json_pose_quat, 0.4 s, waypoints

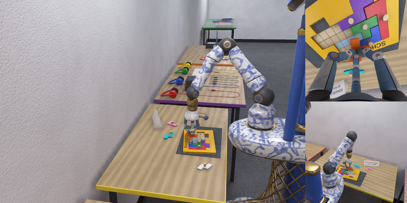R 444 -15 70, 1 1 -100, 74 68 1, 6, tips 0 -10 145, 9 6 145, -10 6 146. Base. Camera 269 1596 899, 23 -90 -36, -97 -24 -3
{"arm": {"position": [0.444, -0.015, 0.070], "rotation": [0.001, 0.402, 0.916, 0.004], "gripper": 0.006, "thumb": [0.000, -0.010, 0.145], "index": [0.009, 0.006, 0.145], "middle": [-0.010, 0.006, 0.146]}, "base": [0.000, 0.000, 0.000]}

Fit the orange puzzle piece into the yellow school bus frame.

{"arm": {"position": [0.424, -0.023, 0.069], "rotation": [0.000, 0.279, 0.960, 0.002], "gripper": 0.000, "thumb": [0.000, 0.002, 0.139], "index": [-0.007, -0.003, 0.134], "middle": [0.007, -0.004, 0.134]}}
